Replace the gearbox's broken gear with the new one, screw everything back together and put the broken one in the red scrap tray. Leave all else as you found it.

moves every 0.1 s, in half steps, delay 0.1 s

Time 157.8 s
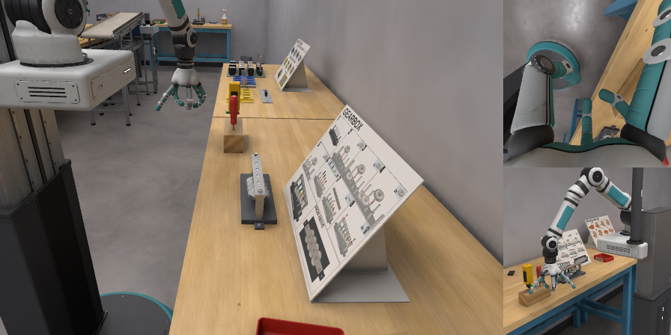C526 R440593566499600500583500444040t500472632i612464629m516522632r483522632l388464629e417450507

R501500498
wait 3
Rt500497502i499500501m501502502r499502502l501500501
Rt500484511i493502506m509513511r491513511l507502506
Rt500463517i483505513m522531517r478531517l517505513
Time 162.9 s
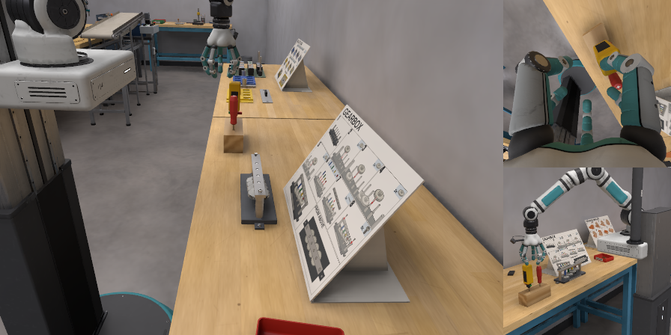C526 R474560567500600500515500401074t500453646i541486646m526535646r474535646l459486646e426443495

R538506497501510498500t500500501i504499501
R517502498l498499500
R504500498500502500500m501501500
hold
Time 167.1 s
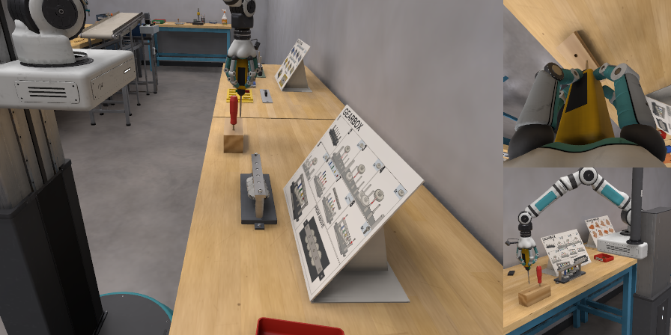C526 R493566560501600501506501400043t500476646i525493646m518527646r482526646l474492646e436449494

R554486407
R537486399
R524488393
R512488392
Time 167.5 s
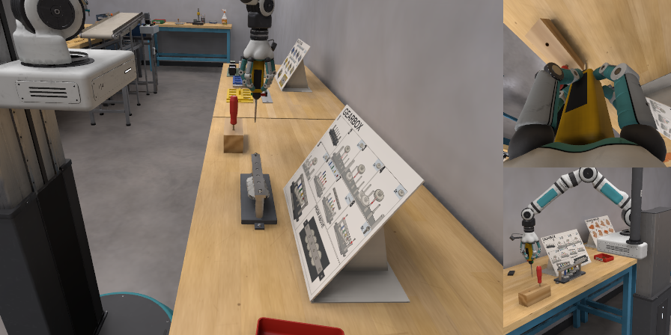C526 R506565541500600501506501400043t500475646i525493646m518527646r482525646l474492646e441445485

R505488391
R496488389i464507475m479467476l537511473
R493488390
R490488390
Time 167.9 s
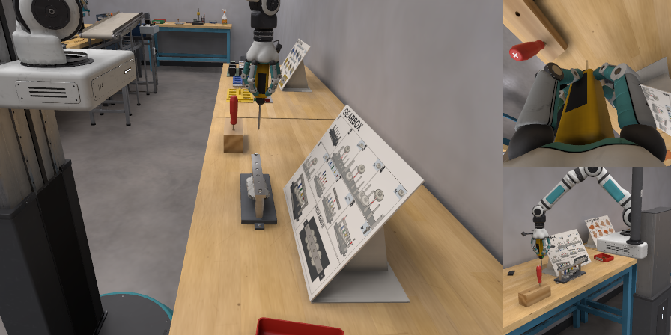C526 R508563518501600501506501400043t500475646i525493646m518527646r482525646l474492646e439438473

R490490390
R490494390
R491500396
R491514421
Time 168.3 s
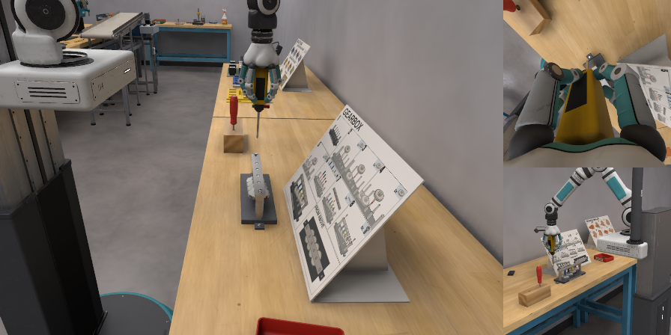C526 R506562494501600501506501400043t500475646i525493646m519526646r482525646l474492646e436432462

R495524452i463506475m479467476
R496518479
hold
R497496498
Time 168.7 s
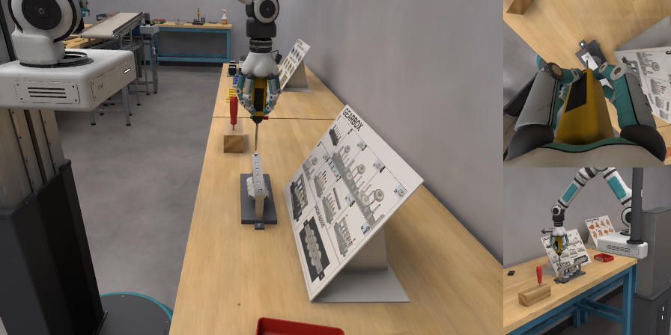C526 R505566483501600501506501400043t500475646i525493646m519526646r482525645l474492646e437431458

hold
hold
R500502500
R500506503
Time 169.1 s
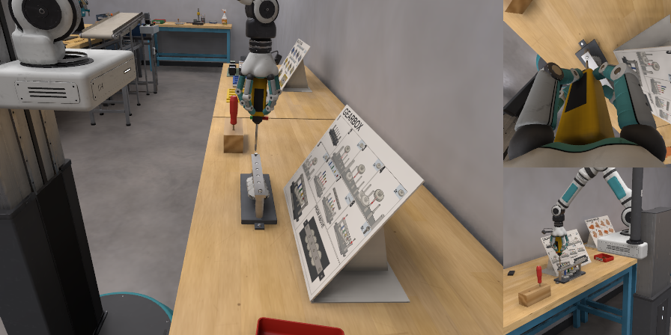C526 R505566483501600500506500400043t500475646i525492646m519526646r482525645l474492646e437432459

R499504502
R498500499m479467477r520469478
hold
hold
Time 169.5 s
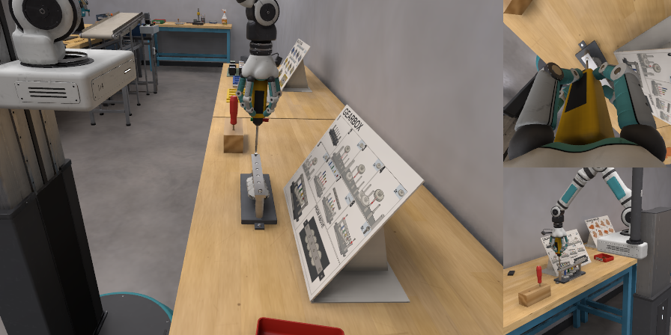C526 R506568483501600500506500400043t500475646i525492646m519526646r482525646l474492646e438432459

R498498499
hold
hold
hold
R497498498i463506474m479468477r519469478l538511472
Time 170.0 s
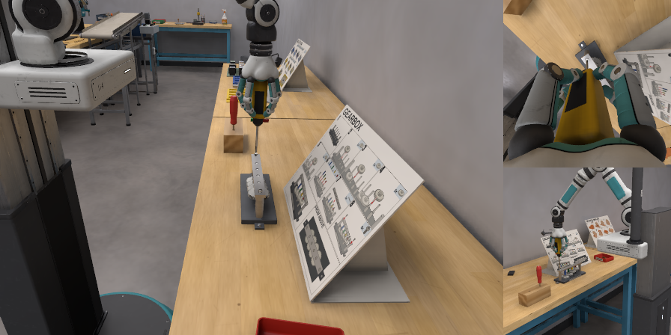C526 R506568483501600500506500400043t500475646i525492646m519526646r482525646l474492646e438432459

R497502498
R497506498
R497504498
R497504498
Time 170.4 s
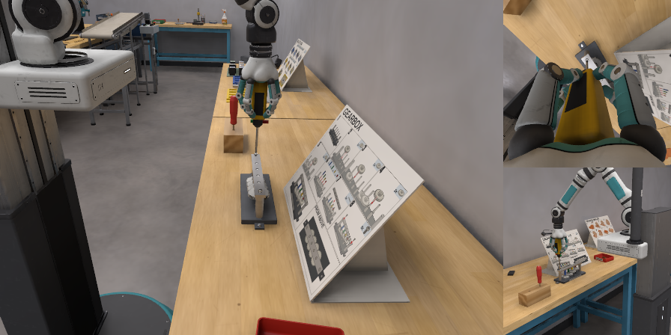C526 R506569483501600500506500400043t500475646i525492646m519526646r482525645l474492646e438433459

R497506498
R497508498
hold
hold
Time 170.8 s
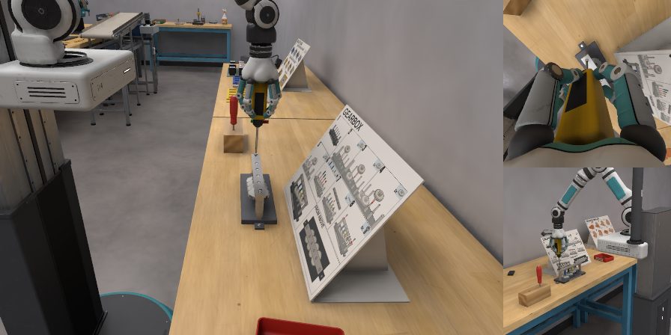C526 R506569484501600500506500400043t500475646i525492646m519526646r482525645l474492646e439433459

R495508496
hold
R495508496i462505474m480468478r519470479
hold
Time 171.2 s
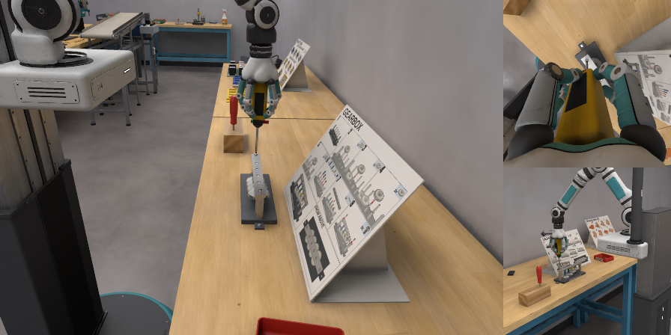C526 R506569484501600500506500400043t500475646i525492646m519526646r482525645l474492646e439433459

hold
hold
R497508498
R495510496
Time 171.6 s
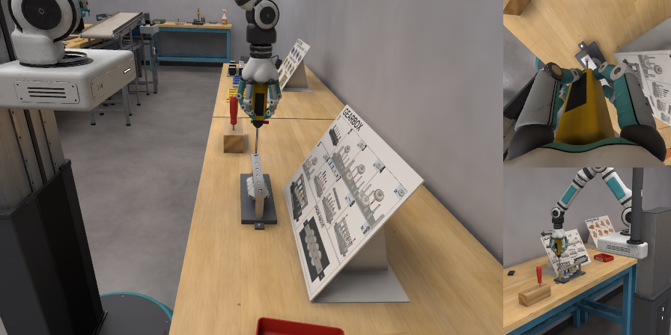C526 R506569484501600500506500400043t500475646i525492646m519526646r482525645l474492646e439433459

hold
R495508496
Rm480469478r518470479l539510471
R495510496
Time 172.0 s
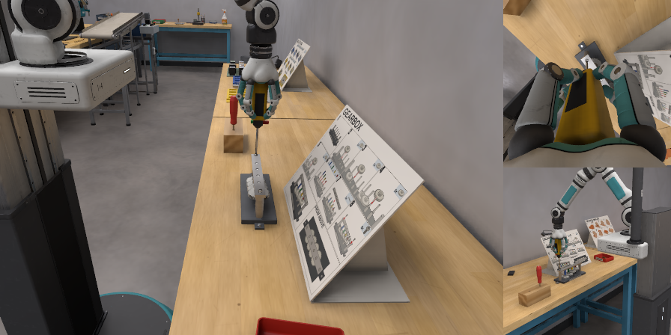C526 R506570484501600500506500400043t500475646i525492646m519526646r483525645l474492646e439433460

R495510496
Rm480469479r517470480l538510472
hold
hold
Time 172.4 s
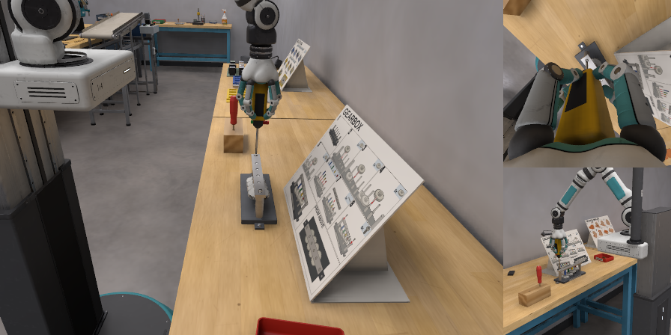C526 R506570484501600501506500400043t500475646i525492646m519526646r482525645l474492646e439433460

hold
R495510496
hold
hold
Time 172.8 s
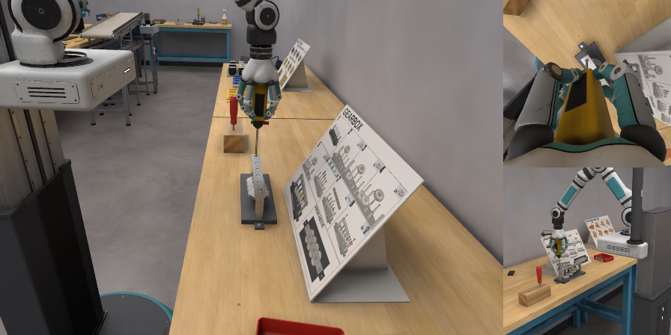C526 R506570484501600501506500400043t500475646i525492646m519526646r482525645l474492646e439433460

hold
hold
hold
R494510498t500529482m477472479r513468480l539507471
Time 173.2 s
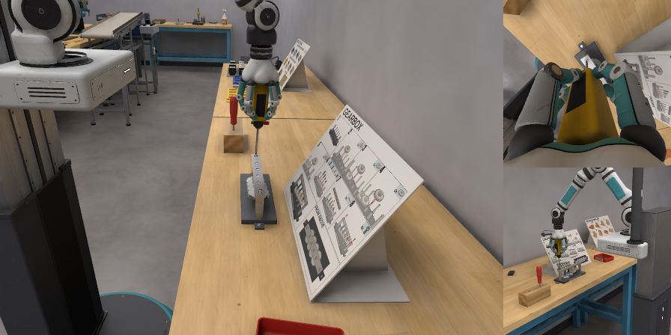C526 R506570483501600500507500400043t500475646i526489646m523524646r487528645l475495645e439433460

Ri462512473m472475479r506464481l538500473
Ri462515473m471476479r503463481l538497473
Ri463516473r502462481l539496473
Rt501528483m473476480r501461481l539495473
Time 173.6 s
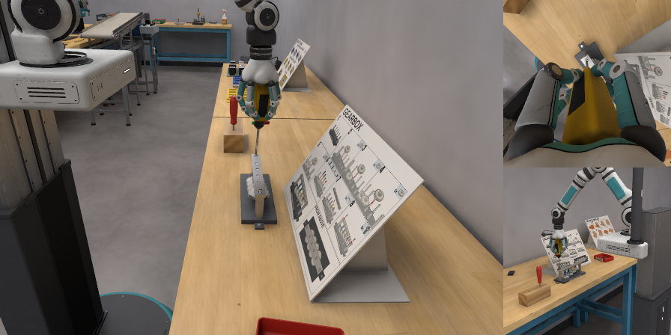C526 R506570483501600501508501400042t500476646i526487646m522523646r492529644l476498644e439433460

Rt501528483i463517473r500461481l538494474
Rt501528483i463518473m474476481r499460481l538493475
Rt501529483r498460481
Rt501529482i463519472m475477481l538492474
Rt501529482i463520472r497459480l538492474
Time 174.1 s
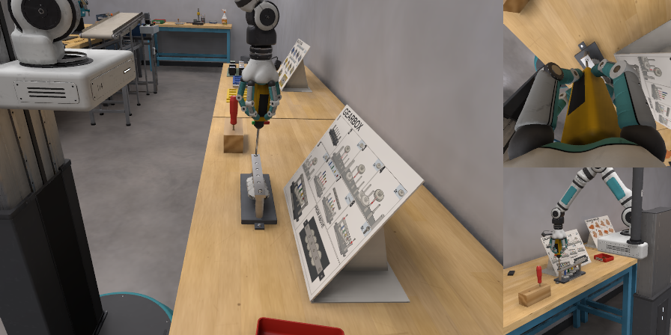C526 R506570483501600501509501400042t500475646i526487646m521523646r491529644l476497644e439433460

Rt501529482i464520472r496459480l538491474
Rt502529482i464521472m476477482r495458480
Rt502529482m477477482l539490474
R497508498499504502500t502529482i464521472
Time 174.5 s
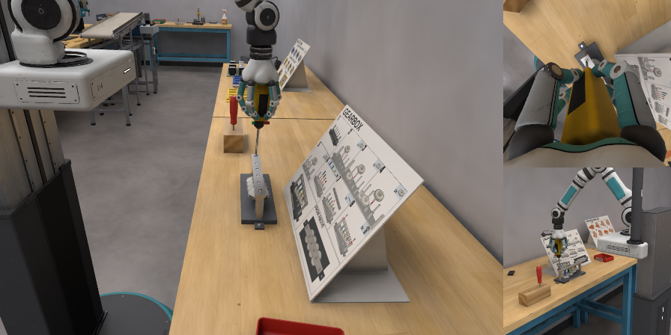C526 R506570483501600501510500400041t500475646i527488646m519524646r490529644l476496644e439433460

R495498496499490502500t502529482i464521471l539490474
R494488498500478500500t502529482i463522470m479476482l539490474
R494484498500476500500t502529482m481475482r498460480l539492473
R495478496500480500500t502530482i463519470m485474483r501462480l540495473
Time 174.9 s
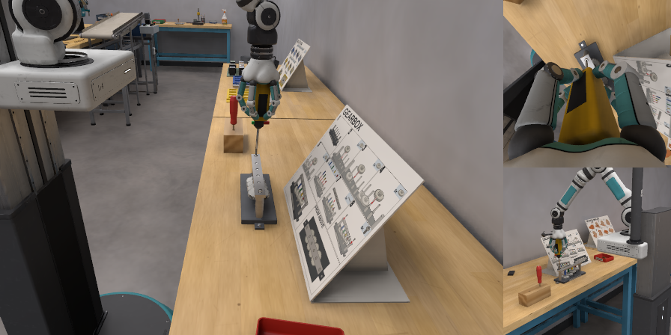C526 R506570483500600500521500402040t500475646i526491646m514526645r485526645l475492645e439433460

R496458489t501530481m488473483l540498472
R497438472i464511474m486468477r523471476l536515474
R500432436501510496500
R499446402501514498500i466506477m491469480l537518472
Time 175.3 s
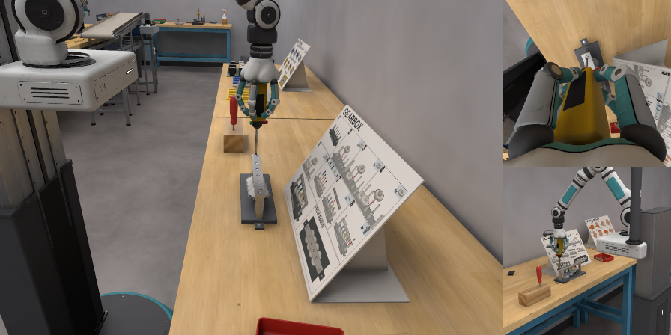C526 R506563480501600500530500405040t500473647i524497644m506526643r479522645l473488647e433429455

R501488386502518501500t500531481l538514472
R509500387500520500500
R506500387500520500500
R501498386500518500500i466508476m490468479r522470476
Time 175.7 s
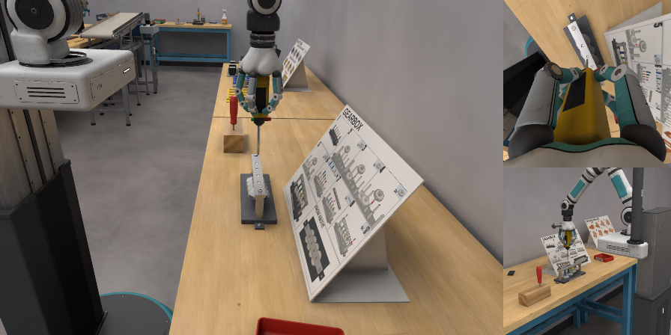C526 R506560459501600502519501402039t500474647i524496645m507526644r481523645l474490647e432427448

R497502385500516500500
R498508393500516500500
R500522420500512500500r521470477l538512473
R502530450498506499500
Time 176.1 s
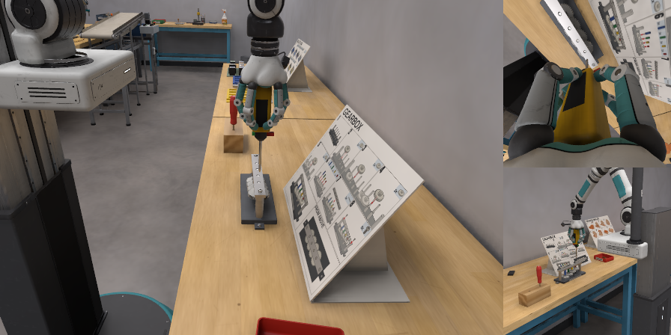C526 R507561435501600503506503400039t500474647i524496645m507526644r481523645l474490647e433428439

R499520479
hold
R497496500500500500500
R497496500
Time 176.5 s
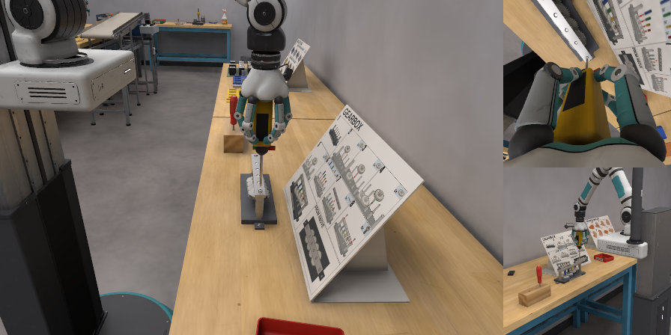C526 R507566428502600502504502400039t500473647i524496645m507526643r481523645l474489647e436430437

hold
Rm491468480r520470477l538511472
hold
R497500498
R498504496
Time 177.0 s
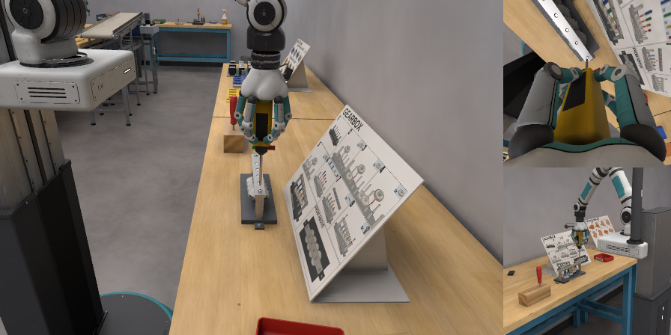C526 R507566429501600502504502400039t500473647i524496645m507525643r481523645l474489647e436430437

R498506496
R500504497
hold
Ri466509475r520470477l539511472
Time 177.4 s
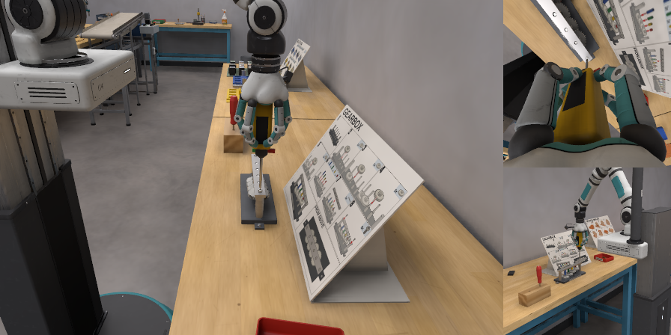C526 R508568428501600502504502400039t500473647i524496645m507525643r481523645l474489647e437430436

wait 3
R496498499
R496502499
R498504499m492468481r519470478
R498504499
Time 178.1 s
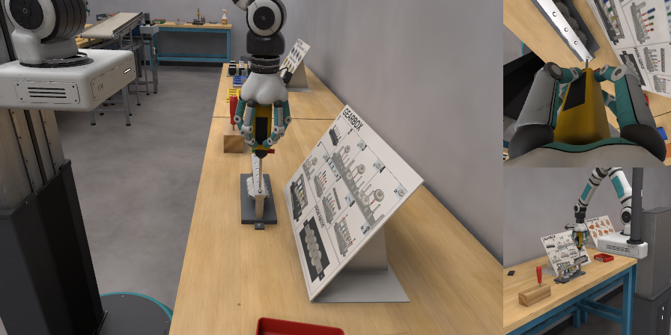C526 R507568428501600502504502400039t500473647i524496645m507526643r480522645l474489647e438431436

R498504499
R498506499
R498508499
hold
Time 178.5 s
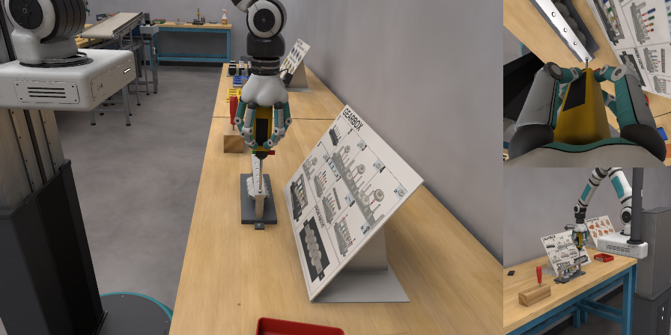C526 R508569428502600502504502400039t500473647i524496645m507526643r480522645l474489647e438431436

R496508499
R496510499
hold
Ri466510475m493468481r519470478
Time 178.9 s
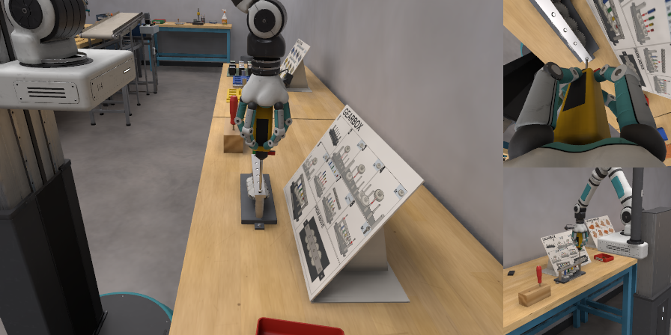C526 R508569428502600502504502400039t500473647i524496644m507526643r480522645l474489647e439431436

hold
hold
hold
hold
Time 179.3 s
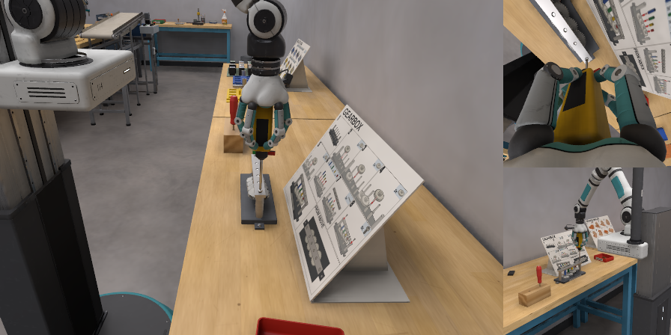C526 R508569428502600502504502400040t500473647i524496645m507526643r480522645l474489647e439431436

hold
R496508499
Rm494468481r518470478l539511471
R496510499
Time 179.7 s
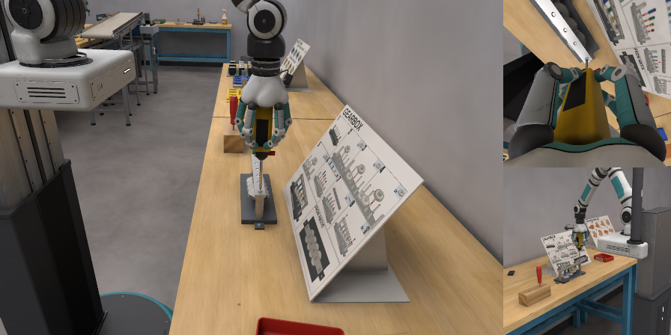C526 R508569428502600502504502400040t500473647i524496645m507526643r480522645l474489647e439431436

hold
R496508499
hold
R496508499
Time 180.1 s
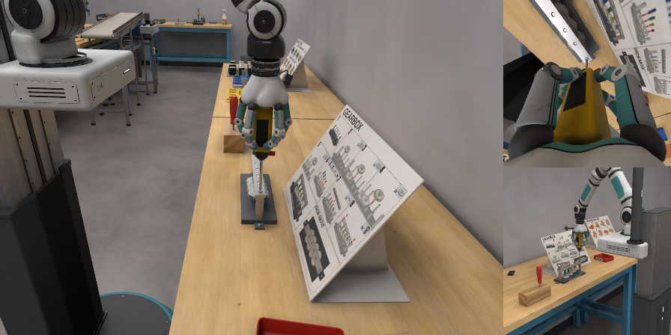C526 R508569428502600502504502400040t500473647i524496645m507526643r480522645l474489646e439431436

hold
R496510499m495468482r517470479l539510472
hold
hold
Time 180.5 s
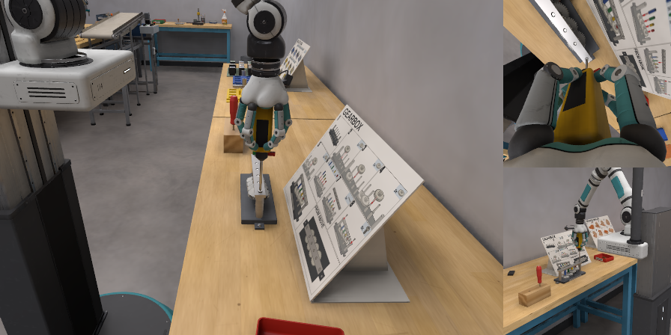C526 R508570428502600502504502400040t500473647i524496645m507526643r480522645l474489646e439431436

hold
hold
hold
hold
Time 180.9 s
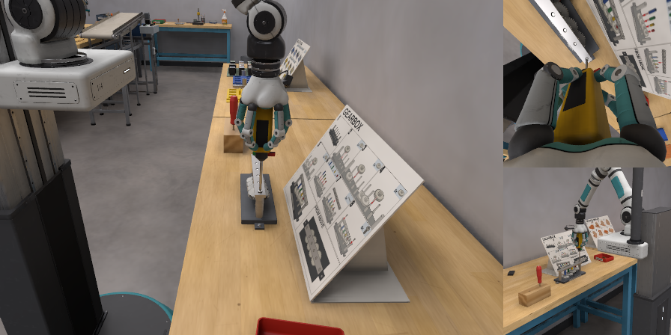C526 R508570428502600502504502400040t500473647i524496645m507526643r480522645l474489646e439432436

R496508499
R496510499
hold
hold
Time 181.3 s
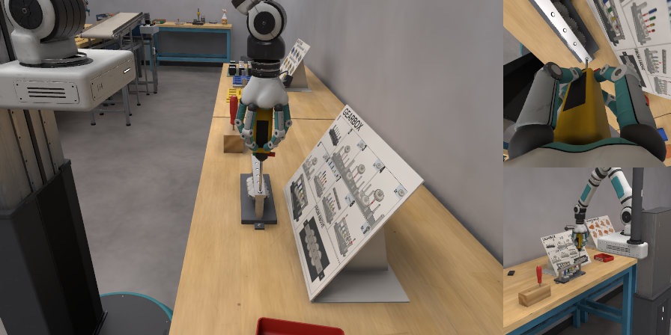C526 R508570428502600502504502400040t500473647i524496645m507526643r480522645l474489646e439432436

hold
hold
hold
Rt500532480i465512474m494469482r514469480l540508471
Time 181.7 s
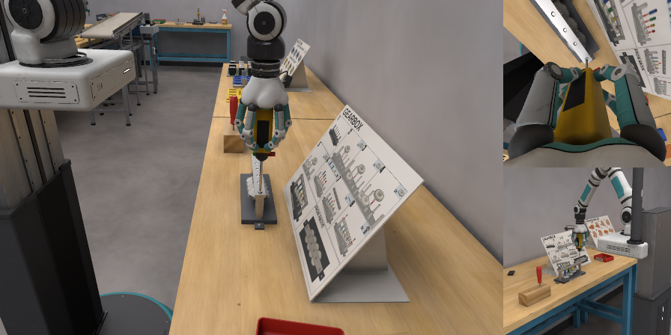C526 R508570428502600502505502400039t500473647i525495645m509525644r482523645l474489646e439432436

hold
Ri465514474m491470482r511467480l540505472
hold
Ri465517474m488472482r507465480l540502472
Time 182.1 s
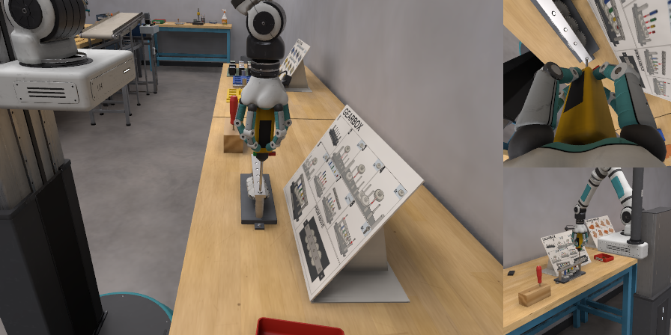C526 R508570428502600502506502400039t500473647i526492645m513523644r485525645l475492646e439432436

hold
hold
R496500499500498500500i465518473m487472482r506465480l540501472
R496490499500488500500
R496484499500484500500i465518472m486473482r506464480l540501472
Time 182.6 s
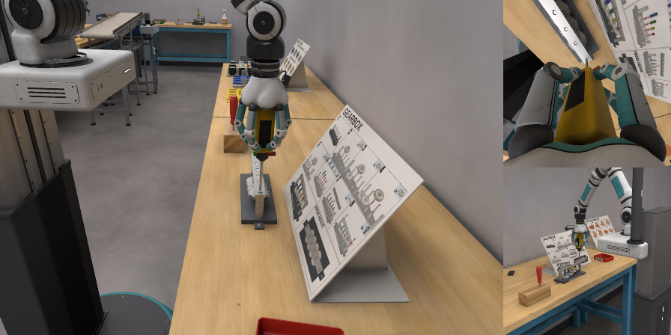C526 R508570428502600502512502401039t500473647i526494645m511524644r483524645l475490646e439431436

R496480499500486500500
R497460508500492500500
R498438522t500531481i464507476m487469479r523472477l536516474
R502428552
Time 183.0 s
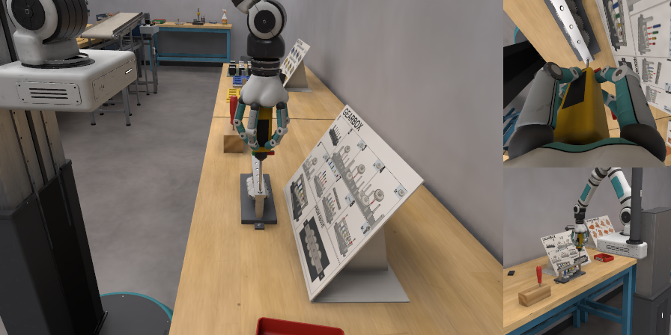C526 R508567429501600502521502402040t500473647i523500643m504526643r477520645l474486647e438431437

R500460587502504501500i468502479m495468481r529475476l537520472
R505484606r526473476l538517472
R507492613
R503494612i466505477m490469480r522471477l537513473
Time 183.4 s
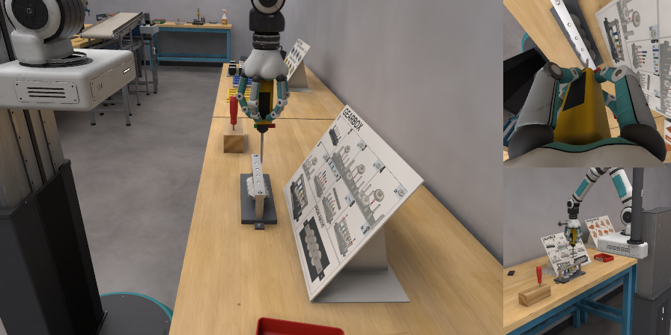C526 R508559448501600502519502402039t500473647i524497644m508525643r482523645l474490647e432427443

R500492610502502501500
R500492610i465507476m488469479r520470477l537512473
R501492611500502500500
R503492612
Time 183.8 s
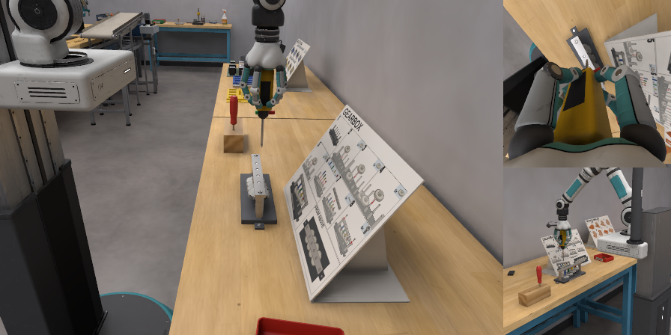C526 R509558473501600502518502402039t500473647i525497644m508525644r482523645l474490647e433428452

R502492609502502501500
R501490608
R498490608503502500500i466508476r519470477l537511473
R494490610
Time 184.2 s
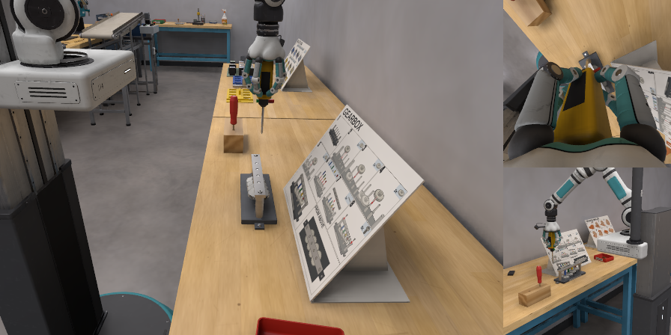C526 R510557498500600501516501401039t500473647i525497644m508525643r482523645l474490647e435431462

R490492609502502501500
R485492608
R481490607500502500500
R472490606
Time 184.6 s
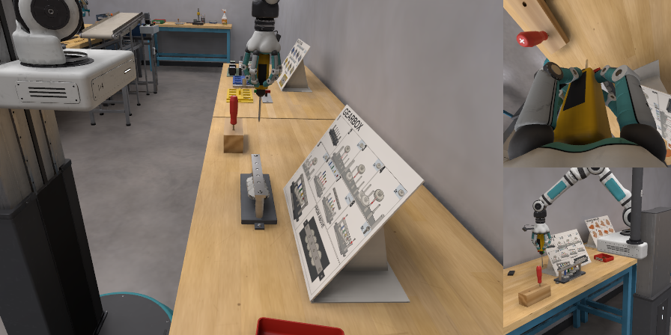C526 R507556522499600501515502401039t500473647i525498644m508525643r481523645l474489647e437436472

R463490604
R453490601503502500500
R445492597i466508476m489469479r519470477l538510473
R439494592502502501500
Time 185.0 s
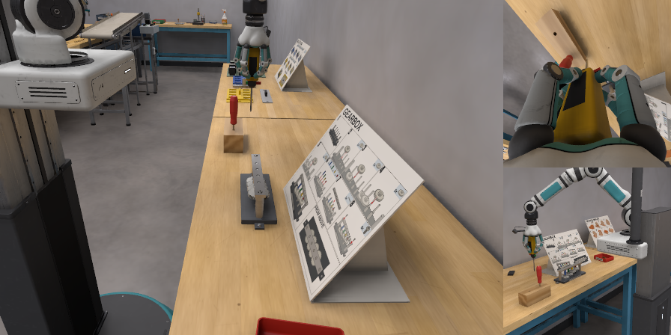C526 R499554545500600501513501401039t500473647i525498644m508525643r481523645l474489647e435440482

R435500588
R443526578
R453556562
R470568538
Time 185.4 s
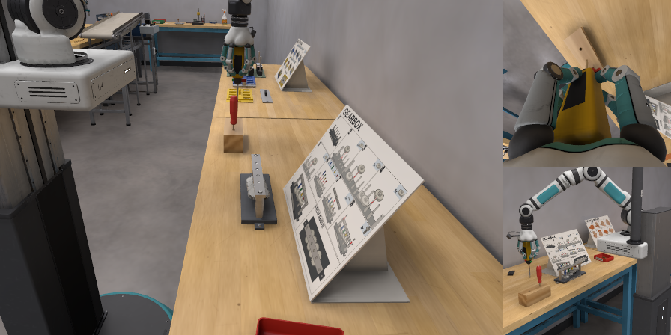C526 R486561565499600501513501401039t500473647i525498644m507525643r481522645l474489647e432446494

R486562514502502501500i466509476m490469480r518470478
R494538501
hold
R497496498501500498500
